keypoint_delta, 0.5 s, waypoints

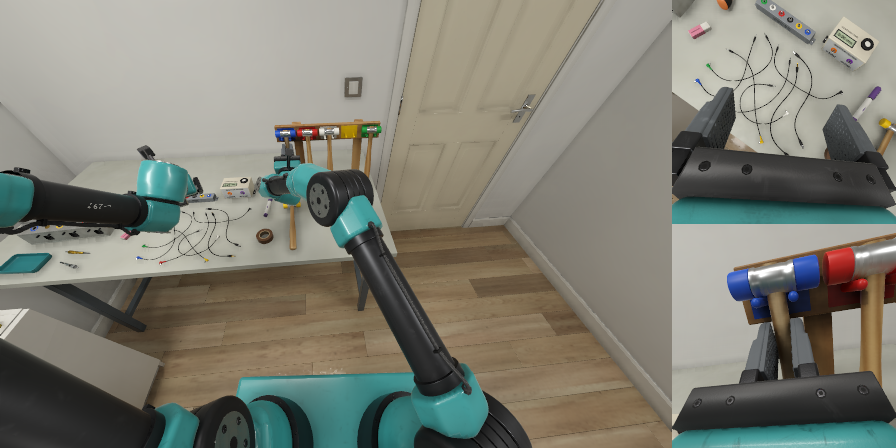R -185 443 795, -8 -37 93, 100 0 9, 17. L -458 420 508, -45 66 60, 83 7 55, 94. Camera 680, 0 74 67, 100 0 0

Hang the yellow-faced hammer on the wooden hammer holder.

R500501500483500499517500502
